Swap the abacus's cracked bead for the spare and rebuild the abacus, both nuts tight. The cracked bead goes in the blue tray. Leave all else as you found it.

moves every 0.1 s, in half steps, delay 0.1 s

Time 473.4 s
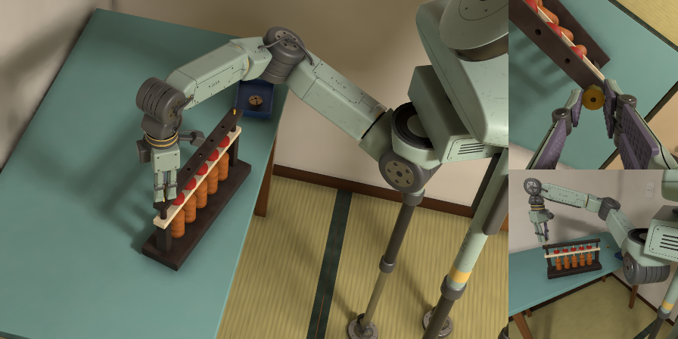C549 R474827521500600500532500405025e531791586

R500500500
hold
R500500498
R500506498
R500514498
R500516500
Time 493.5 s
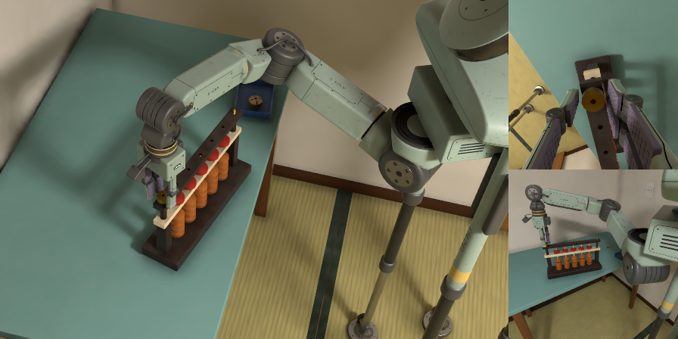C549 R474833520500600500412500548035e531793587

R500502500500388500500e505494503
R500500500500390500500
R500498500500392500500
R500500500500390500500e500500500
R500500500500390500500e504488501
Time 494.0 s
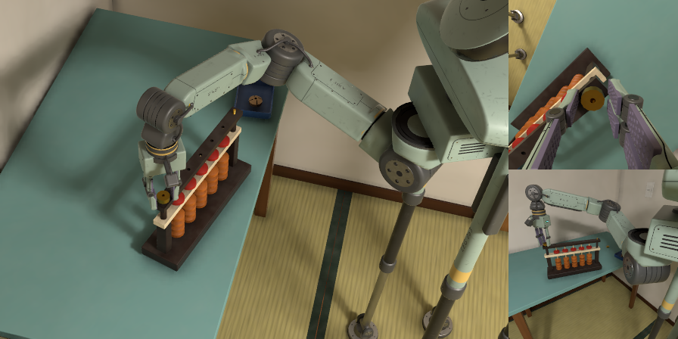C549 R474833520500600500409500458035e530794587

R500498500500390500500
R500500500500390500500e498506500
R500502500500392500500e504492501
R500500500500392500500
R500500500500390500500
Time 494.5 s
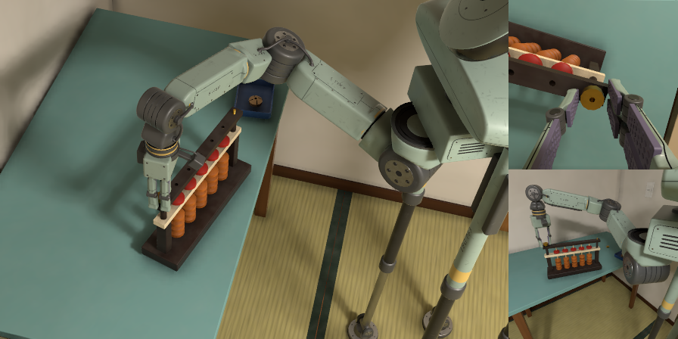C549 R474833521500600500500500400035e531793588

R500502500500390500500
R500500500500396500500
R500500500500438500500
R500500500500478500500
hold
